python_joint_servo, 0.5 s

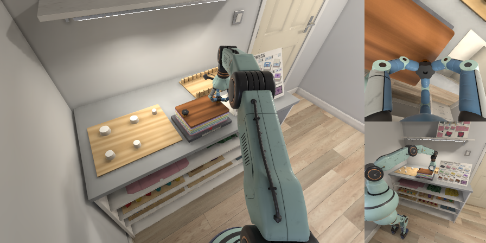R joints 29 59 42 2 74 58, 601 -331 974, 0 -1 -100, 5 -100 1, 26, tips 0 -21 131, 19 10 131, -18 10 132. Torso joints 308. Base. Head -27 46. Camera 41 173 1561, 62 -31 -72, -45 -89 0
arm.servo_j([0.499, 1.037, 0.731, 0.042, 1.286, 1.015])
arm.gripper.move(0.026)
arm.move_thumb(0.000, -0.021, 0.131)
arm.move_index(0.019, 0.010, 0.131)
arm.move_middle(-0.018, 0.010, 0.132)
torso.move(0.308)
base.move(0.000, 0.000, 0.000)
head.move(-0.469, 0.806)

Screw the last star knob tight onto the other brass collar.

arm.servo_j([0.497, 1.033, 0.739, 0.047, 1.281, 2.059])
arm.gripper.move(0.011)
arm.move_thumb(0.000, -0.017, 0.129)
arm.move_index(0.010, 0.005, 0.125)
arm.move_middle(-0.009, 0.003, 0.127)
head.move(-0.469, 0.808)
